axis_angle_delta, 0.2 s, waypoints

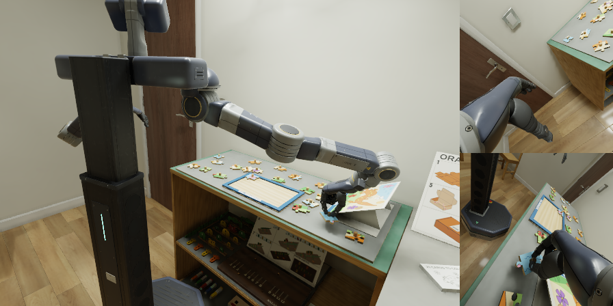R 199 -653 67, 1 4 -100, 33 94 4, 0, tips 15 35 124, 17 56 125, 6 44 69, -10 40 61, -21 40 55. L 401 408 194, 3 -2 -100, -91 42 -4, 96, tips 15 12 123, 21 -106 124, 4 -106 125, -13 -107 122, -28 -104 102. Base. Camera -618 -635 518, 86 39 -32, 42 -91 4

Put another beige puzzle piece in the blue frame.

right position: 1.2 1.6 1.2; rotation: 0.00 0.01 -1.00 7.0; gripper: 0.0; thumb: 0.2 1.6 -0.5; index: 0.2 -1.5 -0.6; middle: 0.0 0.0 -0.2; ring: 0.0 0.0 -0.2; little: 0.0 0.0 -0.2
left position: 0.0 0.0 0.0; rotation: -0.99 -0.12 0.03 0.1
base: 0.0 0.0 0.0
